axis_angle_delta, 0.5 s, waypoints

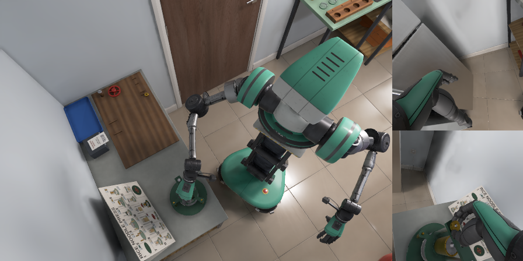R 548 -166 278, 0 0 -100, 95 31 0, 17, tips 12 30 124, 25 61 125, 6 63 124, -10 43 56, -22 42 51. L 226 441 121, -1 -1 -100, -98 -18 2, 96, tips 15 12 123, 21 -101 126, 4 -106 126, -13 -107 122, -28 -104 102. Base. Camera 646 48 1609, -27 -29 -92, -64 77 -5

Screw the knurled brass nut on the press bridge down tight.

right position: -0.1 -0.1 0.0; rotation: -0.03 0.01 -1.00 11.4; gripper: 0.2; thumb: 1.0 3.1 -1.3; index: -0.4 -1.8 -0.8; middle: 0.0 -1.5 -0.7; ring: 0.0 0.0 0.0; little: 0.0 0.0 0.0
left position: 0.0 0.0 0.0; thumb: 0.0 0.0 0.0; index: 0.0 -0.4 -0.1; middle: 0.0 0.0 0.0; little: 0.0 0.0 0.0
base: 0.0 0.0 0.0
